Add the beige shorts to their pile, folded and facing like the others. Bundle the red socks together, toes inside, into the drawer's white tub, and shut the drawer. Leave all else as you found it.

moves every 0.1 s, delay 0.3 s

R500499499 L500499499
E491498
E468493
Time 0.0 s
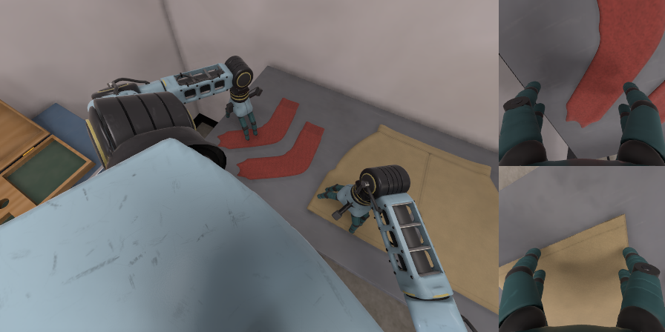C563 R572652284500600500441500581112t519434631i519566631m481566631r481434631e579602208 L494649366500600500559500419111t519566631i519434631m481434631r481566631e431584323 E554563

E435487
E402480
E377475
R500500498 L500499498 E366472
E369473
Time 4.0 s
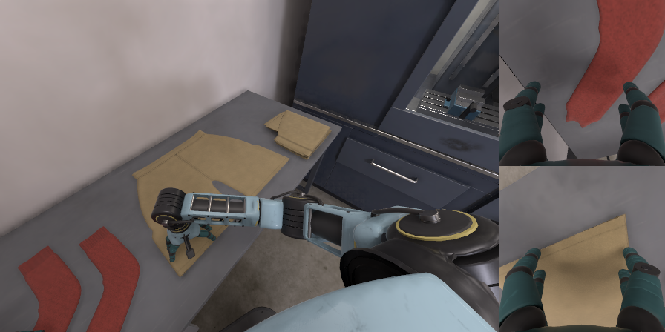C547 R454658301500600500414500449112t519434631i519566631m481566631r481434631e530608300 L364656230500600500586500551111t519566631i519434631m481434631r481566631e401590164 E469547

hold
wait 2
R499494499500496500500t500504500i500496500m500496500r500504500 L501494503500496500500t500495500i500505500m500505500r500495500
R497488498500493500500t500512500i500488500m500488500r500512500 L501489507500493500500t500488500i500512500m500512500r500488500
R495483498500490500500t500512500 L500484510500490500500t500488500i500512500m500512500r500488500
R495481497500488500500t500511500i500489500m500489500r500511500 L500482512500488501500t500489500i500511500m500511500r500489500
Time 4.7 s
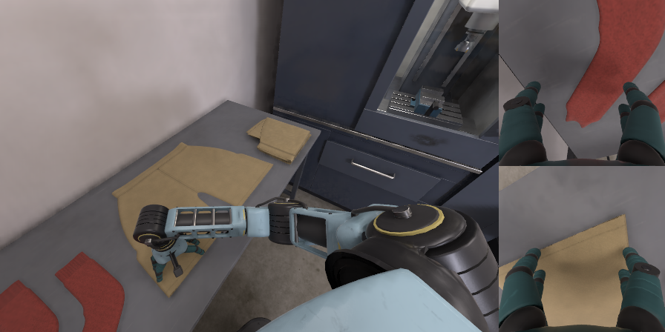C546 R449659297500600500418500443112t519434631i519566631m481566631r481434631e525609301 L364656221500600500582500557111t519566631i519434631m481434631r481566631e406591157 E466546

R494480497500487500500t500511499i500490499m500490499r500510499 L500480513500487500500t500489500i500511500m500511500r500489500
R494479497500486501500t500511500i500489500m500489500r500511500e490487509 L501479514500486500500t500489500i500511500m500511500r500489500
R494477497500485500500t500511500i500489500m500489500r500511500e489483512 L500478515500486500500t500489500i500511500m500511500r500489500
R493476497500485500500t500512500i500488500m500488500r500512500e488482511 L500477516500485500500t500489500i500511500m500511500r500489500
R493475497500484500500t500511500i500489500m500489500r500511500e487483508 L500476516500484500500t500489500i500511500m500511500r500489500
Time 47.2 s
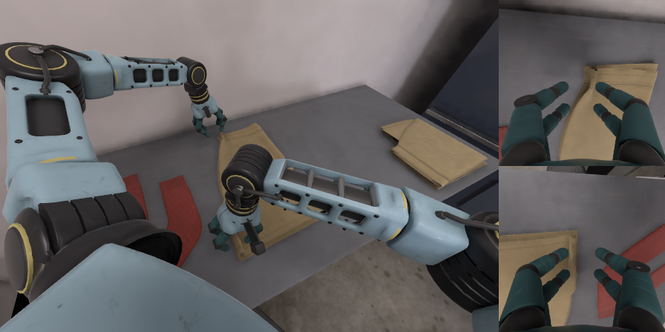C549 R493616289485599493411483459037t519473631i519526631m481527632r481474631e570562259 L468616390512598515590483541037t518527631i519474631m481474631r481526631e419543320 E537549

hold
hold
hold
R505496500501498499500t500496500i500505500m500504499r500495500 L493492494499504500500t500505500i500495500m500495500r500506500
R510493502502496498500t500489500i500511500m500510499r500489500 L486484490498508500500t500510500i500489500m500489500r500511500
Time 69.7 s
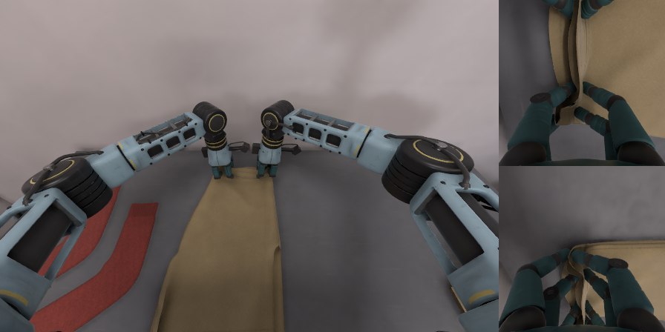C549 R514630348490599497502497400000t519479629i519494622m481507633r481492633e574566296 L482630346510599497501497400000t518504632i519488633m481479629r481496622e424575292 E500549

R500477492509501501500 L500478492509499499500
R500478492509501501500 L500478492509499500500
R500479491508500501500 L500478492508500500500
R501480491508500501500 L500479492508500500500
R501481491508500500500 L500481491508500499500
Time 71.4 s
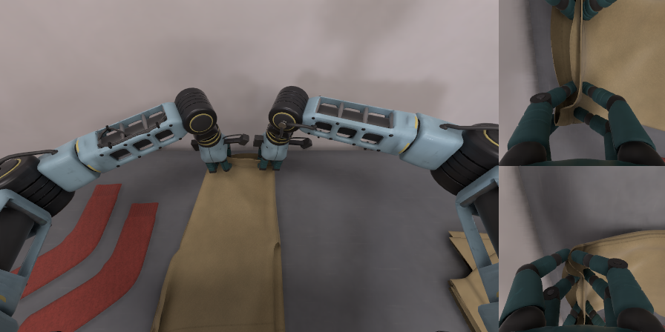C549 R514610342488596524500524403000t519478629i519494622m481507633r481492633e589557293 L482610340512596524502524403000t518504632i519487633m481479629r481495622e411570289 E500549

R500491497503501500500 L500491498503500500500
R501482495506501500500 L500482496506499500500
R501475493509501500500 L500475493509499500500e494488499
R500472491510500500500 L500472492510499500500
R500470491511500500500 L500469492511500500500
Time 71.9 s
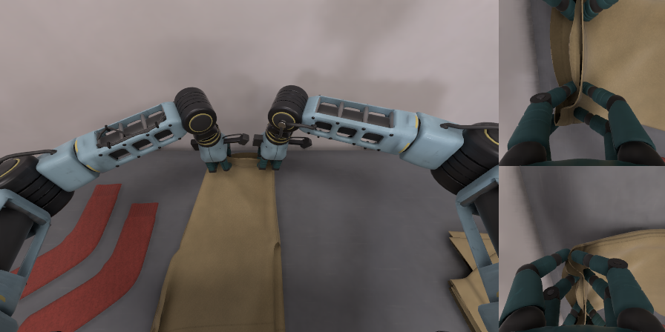C549 R514609341488596526500526403000t519478629i519494622m481507633r481492633e589556292 L482609340512596526503526403000t518504632i519487633m481479629r481495622e411570288 E500549

R500467492511501501500 L500467492511500500500
R500465492512501501500e506482495 L500465492512499500500
R501463491512501500500 L500463492512499500500r500484488
R501462491513501500500t500521491 L500462492512499501500
R500461491512501500500 L501461492513499501500
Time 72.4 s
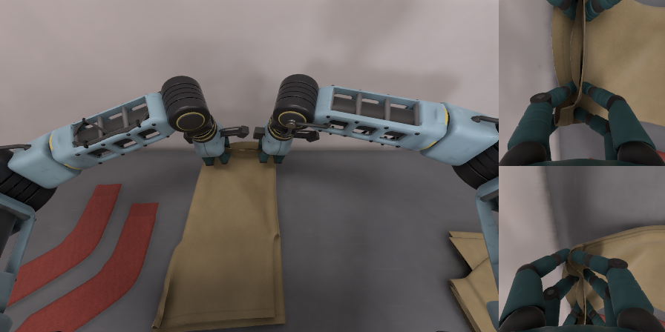C549 R514596339487590541498541409000t519478629i519494622m481507633r481492633e592551291 L482596337512591541503541409000t518503631i519487633m481479629r481495621e407565287 E500549

R500461492512501500500 L501461492512499500500i500549462r500484489
R500460492511501500500 L501460492511500500500
R500461491511500500500 L500460492511500500500e500483500
R500461491510500500500 L500461493511499500500e500481500
R500462492510501500500 L500462493510499500500
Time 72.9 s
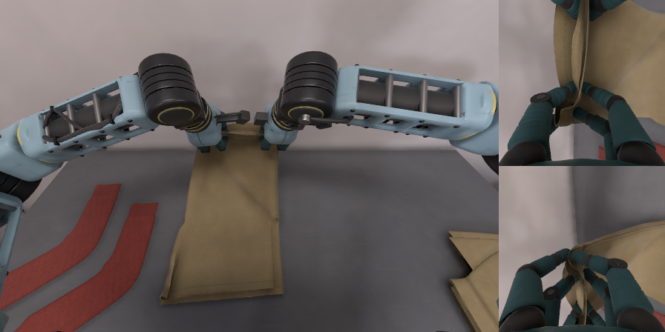C549 R514576335488580559497559419000t519478629i519494622m481508633r481493633e595542288 L482577334511580559505559419000t518503631i519487634m481479629r481495621e406558287 E500549

R500464493510501500500 L500464494509499500500
R500466494509501500500 L500466494509500500500
R500468494509500500500 L500468495509500501500
R500470494508500500500 L500470495508499501500
R500474495507500500500 L500473495507499500500
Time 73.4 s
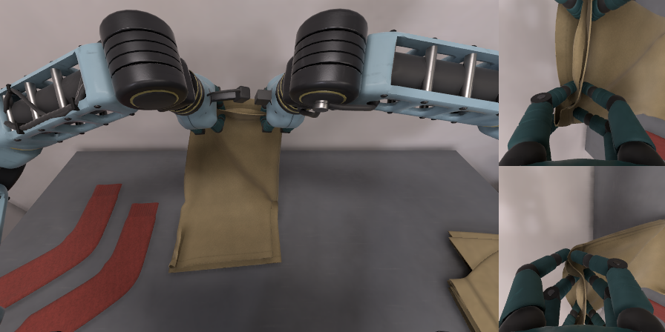C549 R514562333488571569496569428000t519478629i519493622m481508633r481493633e595537286 L482562332510571569506569428000t518503631i519487634m481479629r481495621e406551288 E500549

R500483496 L500482496
L500491498503500500500
R500497499501501500500
hold
R501499499501500500500
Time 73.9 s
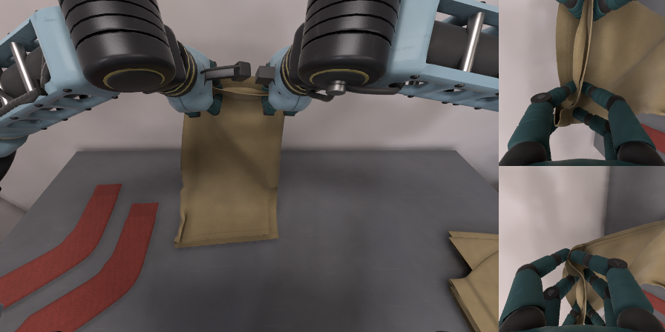C549 R514550332488564576496576435000t519478629i519493622m481508633r481493633e595532285 L482551331510564576506576435000t518503631i519487634m481479629r481494621e407546288 E500549

hold
hold
R500500498
hold
hold
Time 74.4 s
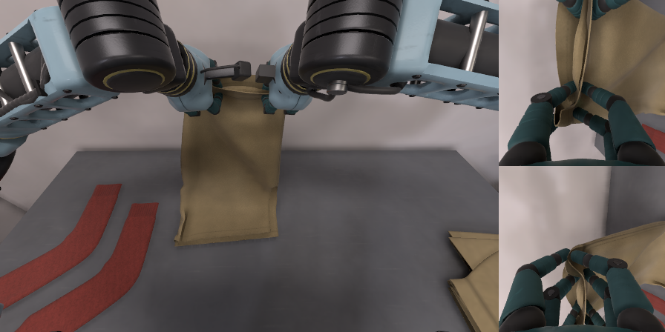C549 R514550332488564576496576436000t519478629i519493622m481508633r481493633e595532285 L482550331510563577506577436000t518503631i519487634m481479629r481494621e407546288 E500549

R500499499
R500495499e500494499 L500495498e499495499
R500489498e500488499 L500489498e499489499
R500482498e500482499 L500482498e500482500
R500475498e500478500 L500475498e501478500
R500469499e499474500 L500469499e502474501
R500469499e499473500 L500468499e501472500
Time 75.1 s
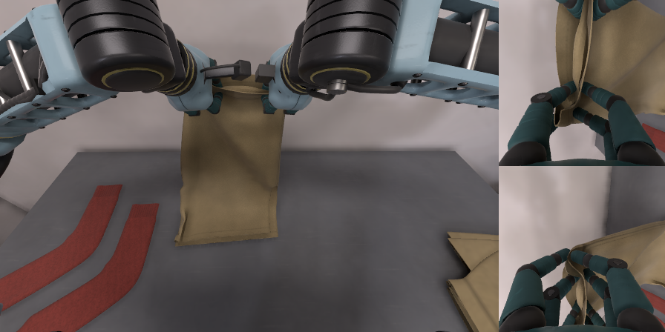C549 R514550331488564576496576435000t519478629i519493622m481508633r481493633e595532284 L482550331510563577506577436000t518503631i519487634m481479629r481494621e407546287 E500549

R501471499e500474500 L500471499e501473500
R501474498e500475500 L500474498e500475500
R501474498e500475500 L500474498e500475500
R500474498e500475500 L500474498e500475500
R500475499e500476501 L500475499e500476500
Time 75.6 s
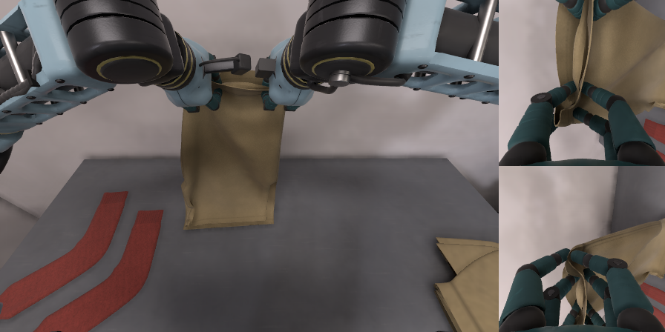C549 R514548331488564576496576436000t519478629i519493622m481508633r481493633e595531284 L482549331510564577506576436000t518503631i519487634m481479629r481494621e408545288 E500549

R500474499e500475501 L500474499e500475500
R500473499e500474501 L500473499e500474500
R500473498e500473500 L500472498e500473500
R500473498e500474500 L500472498e500474500
R500474498e500475500 L500474498e500475500
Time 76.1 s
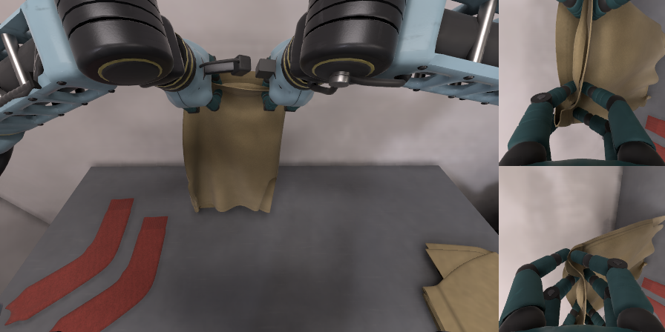C549 R514548331488564576496576436000t519478629i519493622m481508633r481493633e595532284 L482549331510564577506576436000t518503631i519487634m481479629r481494621e408546287 E500549

R500475498e500476501 L500475498e500476500
R500479499e501477501 L500479498e499477500
R501485499e501483501 L500484498e499482500
hold
hold
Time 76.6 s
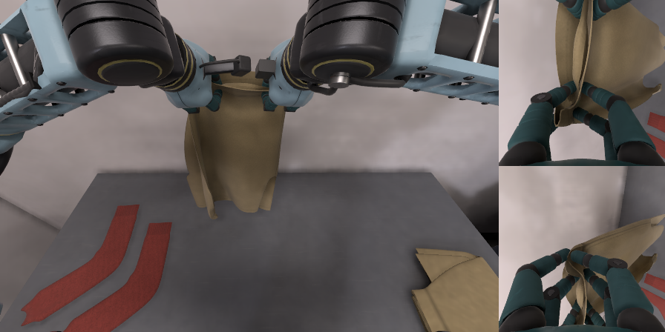C549 R514549331488564576496576436000t519478629i519493622m481508633r481493633e595532284 L482549331510563577506577436000t518503631i519487634m481479629r481494621e408546287 E500549

R500498498 L500499499
hold
hold
hold
hold
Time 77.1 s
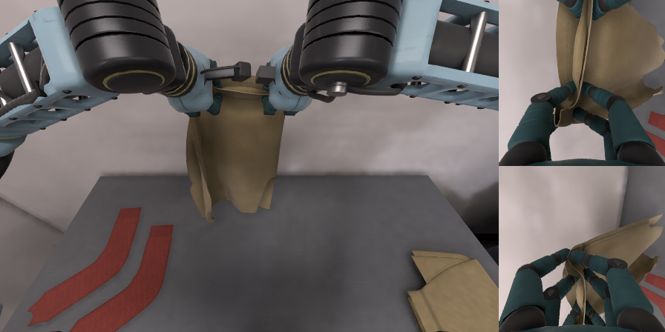C549 R514550331488564576496576435000t519478629i519493622m481508633r481493633e595532284 L482551331510563577506577436000t518503631i519487634m481479629r481494621e407546287 E500549

hold
hold
hold
hold
hold
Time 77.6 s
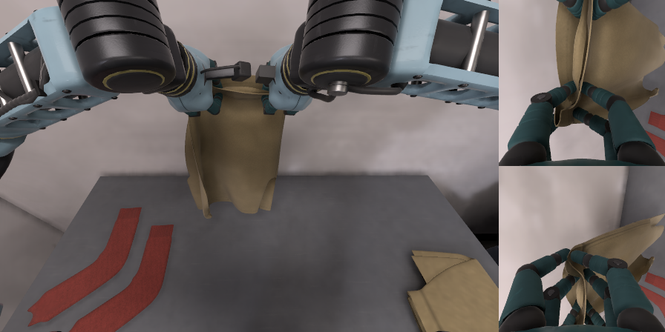C549 R514550331488564576496576436000t519478629i519493622m481508633r481493633e595531284 L482551331510563577506577436000t518503631i519487634m481479629r481494621e407546287 E500549

hold
hold
hold
hold
hold
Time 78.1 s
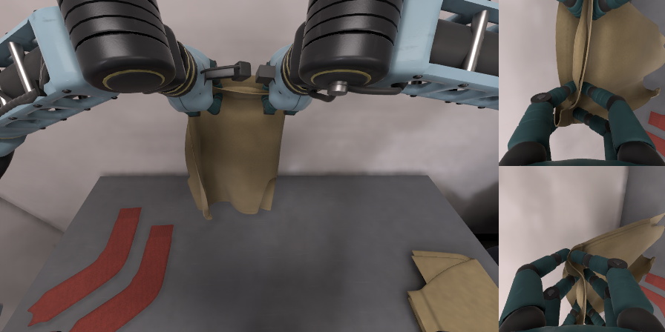C549 R514550331488564576496576436000t519478629i519493622m481508633r481493633e595531284 L482551331510563577506577436000t518503631i519487634m481479629r481494621e407546287 E500549

hold
hold
hold
hold
hold
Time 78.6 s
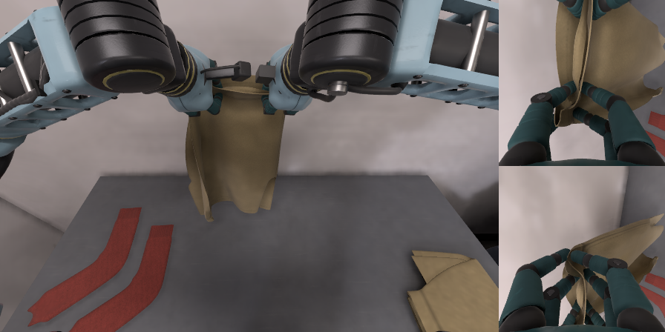C549 R514550331488564576496576436000t519478629i519493622m481508633r481493633e595531284 L482551331510563577506577436000t518503631i519487634m481479629r481494621e407546287 E500549

hold
hold
hold
hold
hold
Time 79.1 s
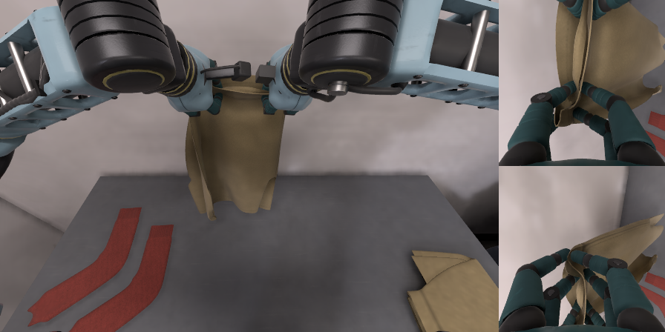C549 R514550331488564576496576436000t519478629i519493622m481508633r481493633e595531284 L482551331510563577506577436000t518503631i519487634m481479629r481494621e407546287 E500549

hold
hold
hold
hold
hold
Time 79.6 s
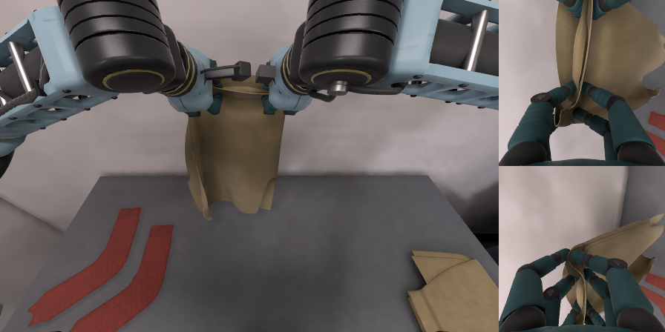C549 R514550331488564576496576436000t519478629i519493622m481508633r481493633e595531284 L482551331510563577506577436000t518503631i519487634m481479629r481494621e407546287 E500549

hold
hold
hold
hold
hold
hold
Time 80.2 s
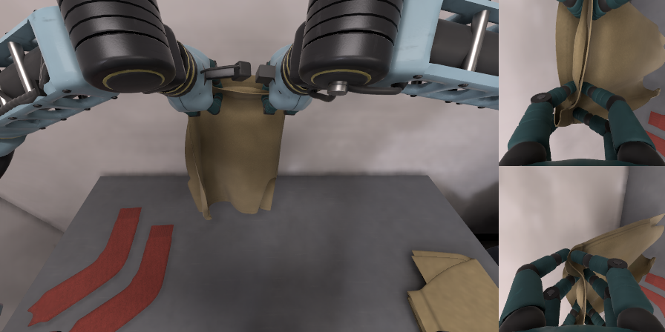C549 R514550331488564576496576436000t519478629i519493622m481508633r481493633e595531284 L482551331510563577506577436000t518503631i519487634m481479629r481494621e407546287 E500549

hold
hold
hold
hold
hold
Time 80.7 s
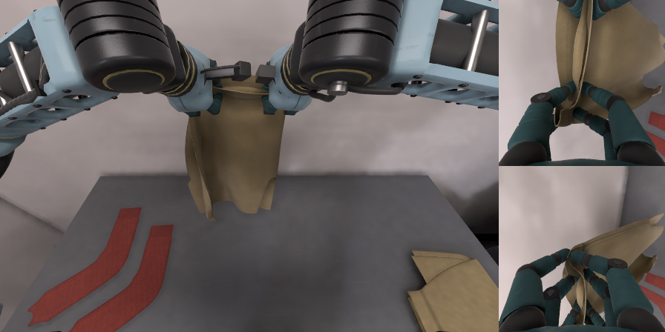C549 R514550331488564576496576436000t519478629i519493622m481508633r481493633e595531284 L482551331510563577506577436000t518503631i519487634m481479629r481494621e407546287 E500549

R495499496500502499500 L496499498500502499500
R490499493500505498500 L491500497500504499500
R485499491500507498500 L486501497499506498500
R482499489500507497500 L483502497499507497500
R481499488500508497500 L482502497500508496500
R480498488500508497500 L482502497500508497500
R480498487500509497500e464481502 L482502497500509497500
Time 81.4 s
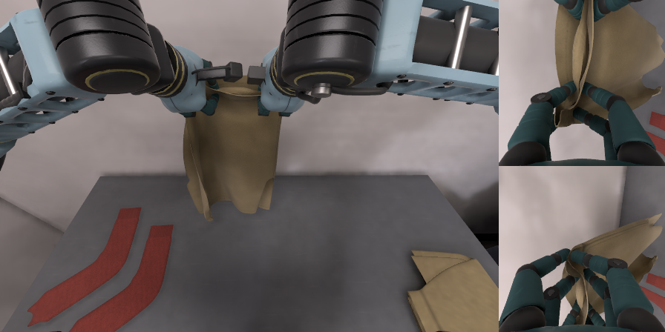C549 R512550330493564576494576436000t519478629i519493622m481508633r481493633e590529286 L480551331514564576504576435000t518503631i519487634m481479629r481494621e403548285 E500549

R479499487500509496500e464476497 L482502497499509497500
R479499487500509496500e463473492 L481502497499509496500
R479499486499509496500e463474490 L481502497499509496500
R480498487499509497500e463476488 L481502497500509496500
R481498487500509497500e464478486 L482502497500509497500
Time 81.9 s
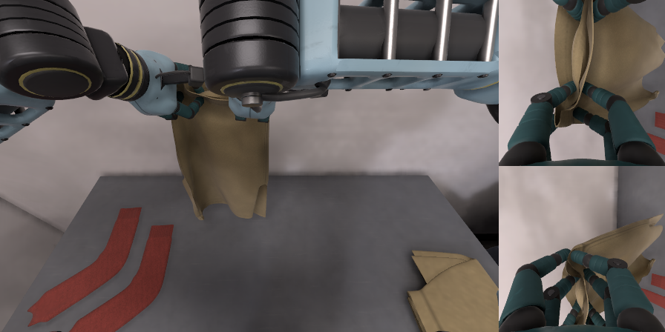C549 R503550325506565576490576436000t518478629i519493622m481508633r481493633e576522288 L472552330527563573500575434000t518503631i519487634m481479629r481494621e392553275 E500549

R482498488500509497500e465480484 L483503497500509497500
R484499489500508497500e467483484 L485502498499508497500
R485499490500507498500e470487485 L487502498499507497500
R488499491500506498500e475491488 L489501498499506498500
R493499494e483496492 L493501498500504499500
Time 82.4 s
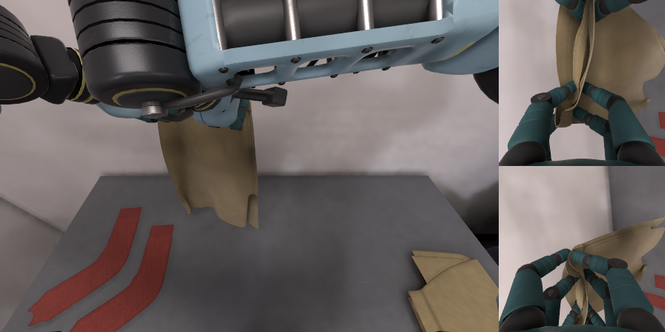C549 R494550320520565574485576437000t518478629i519493622m481508633r481493633e560511282 L464554329540562567495575434000t518503631i519487634m481479629r481494621e383556262 E500549

hold
R501499498
hold
hold
hold
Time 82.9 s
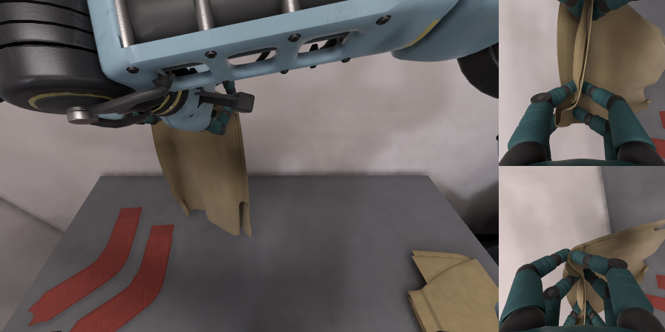C549 R489549318528564571482577438000t518478629i519493622m481508633r481493633e551507278 L460555329548561563492575434000t518503631i519487634m481479629r481495621e380557255 E500549

hold
L501498498
R502499497
hold
hold
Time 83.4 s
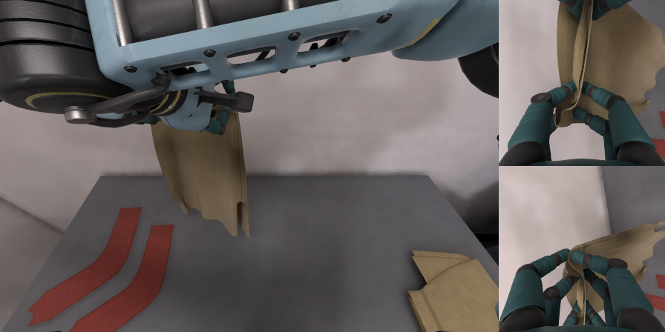C549 R489549317528564571482576438000t518478629i519493622m481508633r481493633e550507277 L460554329547561563492575434000t518503631i519487634m481479629r481495621e379557255 E500549

hold
hold
hold
hold
hold
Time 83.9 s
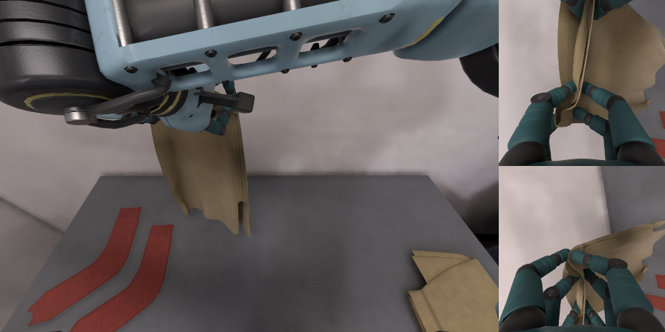C549 R489549317528564571482576438000t518478629i519493622m481508633r481493633e550507277 L460554329547561563492575434000t518503631i519487634m481479629r481495621e379557255 E500549

hold
hold
L501499498
hold
hold
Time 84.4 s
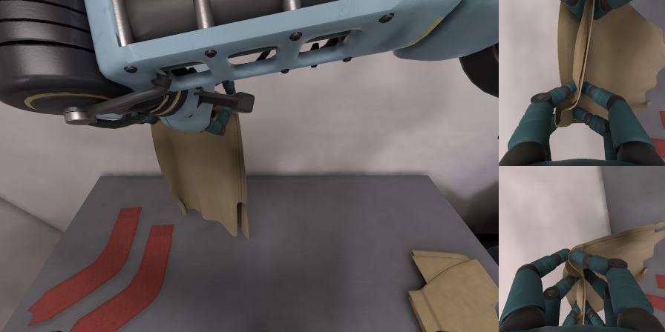C549 R489549317528564571482576438000t518478629i519493622m481508633r481493633e550507277 L460554329547561563492575434000t518503631i519487634m481479629r481495621e380557255 E500549

hold
hold
hold
hold
hold
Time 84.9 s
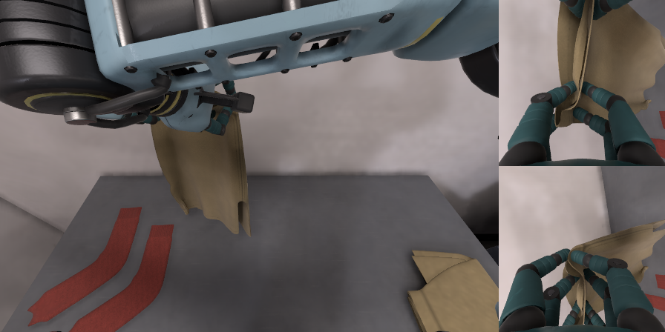C549 R489549317528564571482576438000t518478629i519493622m481508633r481493633e551507277 L460554329547561563492575434000t518503631i519487634m481479629r481495621e379557255 E500549

hold
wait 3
B500499497
B500497490
B499494481
B498492472
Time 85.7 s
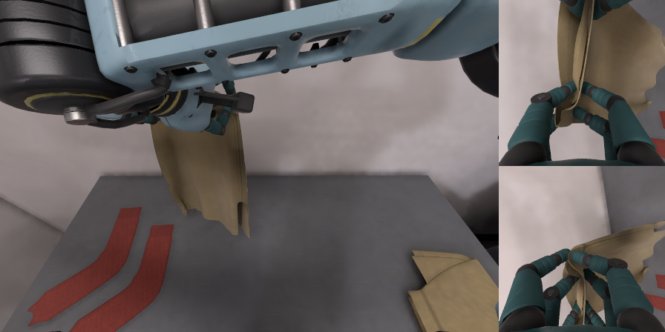C549 R489549317528564571482576438000t518478629i519493622m481508633r481493633e550507277 L460554329547561563492575434000t518503631i519487634m481479629r481495621e379557255 E500549

B498489464
B498487456
B497485449
B496483443
B496481437
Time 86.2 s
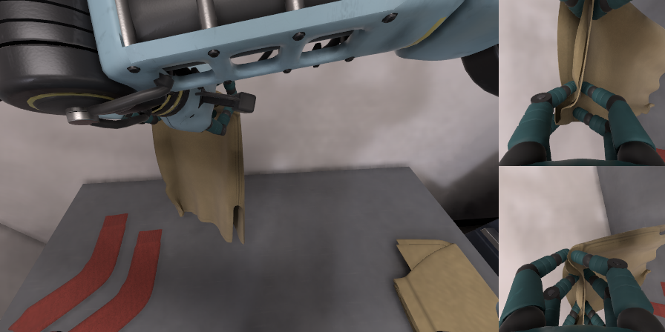C549 R490549317528564571482577438000t518478629i519493622m481508633r481493633e553507276 L460554329547561563492575434000t519503631i519487634m481479629r481495621e382557257 E500549

B495479431
B495478426
B495477423
B495476420
B494475418
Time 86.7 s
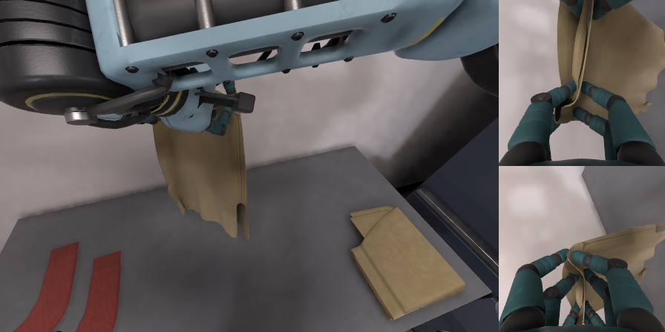C549 R490549317528564571482576438000t518478629i519493622m481508633r481493633e551507277 L460554329548561563492575434000t519503631i519487634m481479629r481495621e380557255 E500549

B494475417
R502499497 B494476418
B494476419
Lr500484488 B494476420
B495477423
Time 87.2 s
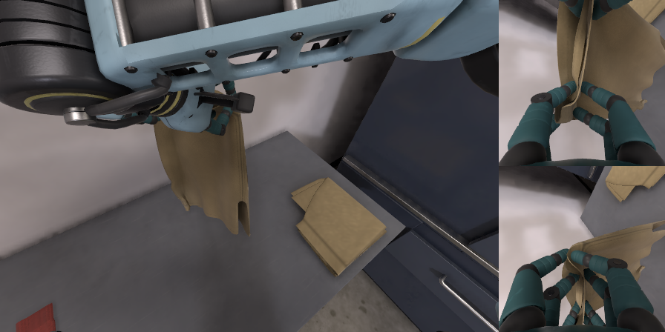C549 R489549317528564571482576438000t518478629i519493622m481508634r481493633e551507277 L460554329547561563492574434000t519503631i519487634m481479629r481495621e380556254 E500549

B495478427
B496480432
B496481437
B496483443
B497485449
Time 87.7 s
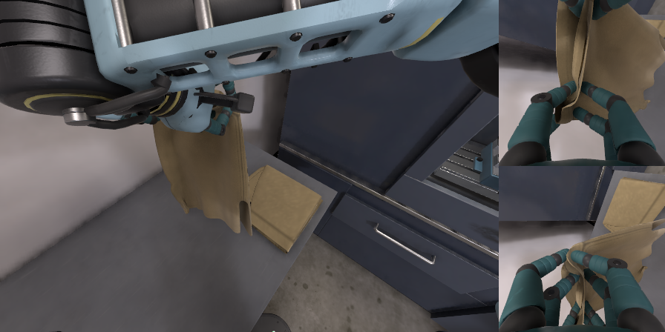C549 R489549317528564571482576438000t518479629i519493622m481508634r481493633e550507277 L460554329547561563492575434000t519503631i519488634m481479629r481495621e379556254 E500549

B498487456
B498489465
B498492473
B499495481
B499497490
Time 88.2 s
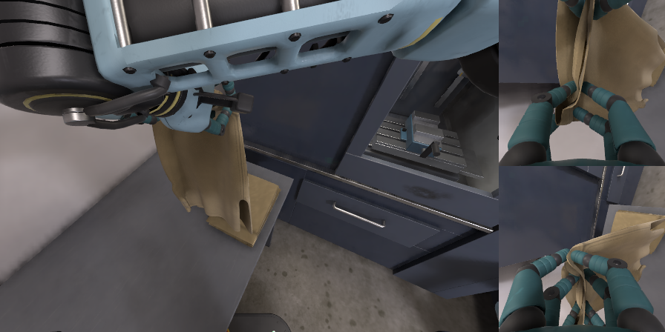C549 R489549317528564572482577438000t518479629i519493622m481508634r481493633e550507277 L460554329547561563492575434000t519503631i519488634m481479629r481495621e379556255 E500549

hold
hold
hold
hold
hold
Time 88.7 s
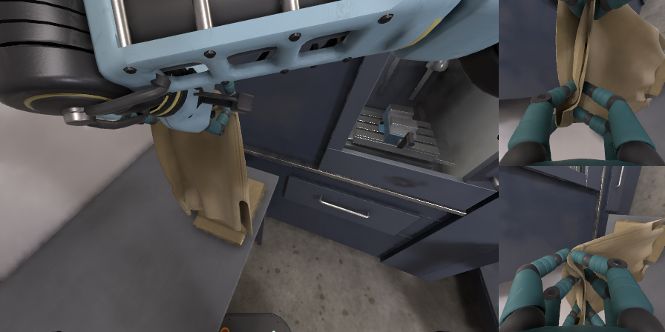C549 R489549317528564572482577438000t518479629i519493622m481508634r481493633e550507277 L460554329547561563492575434000t519503631i519488634m481479629r481495621e379556254 E500549

hold
hold
hold
hold
hold
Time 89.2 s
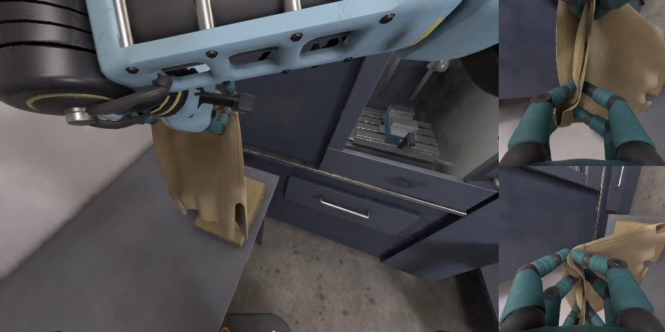C549 R489549317528564571482577438000t518479629i519493622m481508634r481493633e551507277 L460554329547561563492575434000t519503631i519488634m481479629r481495621e379557255 E500549

hold
hold
hold
hold
hold
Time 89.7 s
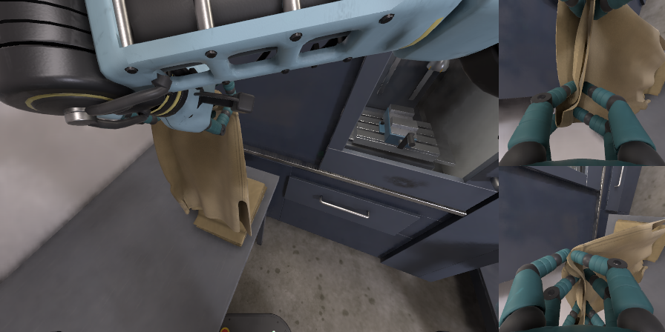C549 R489549317528564572482577438000t518479629i519493622m481508634r481493633e551507277 L460554329547561563492575434000t519503631i519488634m481479629r481495621e380557255 E500549

hold
hold
hold
hold
hold
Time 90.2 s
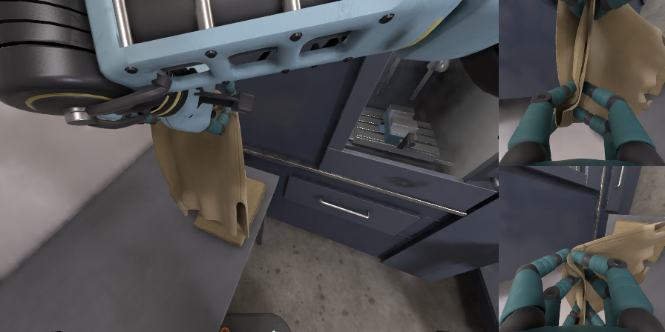C549 R489549317528564572482577438000t518479629i519493622m481508634r481493633e551507277 L460554329547561563492575434000t519503631i519488634m481479629r481495622e379557255 E500549

hold
hold
hold
hold
hold
